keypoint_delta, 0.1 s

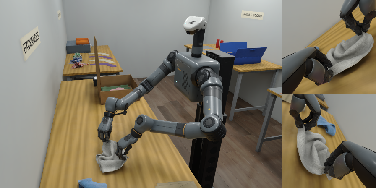R -193 781 1064, -1 100 -2, -40 -2 -92, 0, tips 15 36 124, 24 50 125, 6 51 125, -13 47 121. L -81 784 935, -1 100 0, 93 1 37, 0, tips 19 -44 120, 25 -61 124, 6 -61 125, -13 -55 120. Base. Camera 860, 1 41 91, 100 -1 0

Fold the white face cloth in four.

R497478516501500497497499499t507536482i498479489m500489495r500501500 L493477507493501497501500501t503477488i498519492m500511496r500500500 B500500500
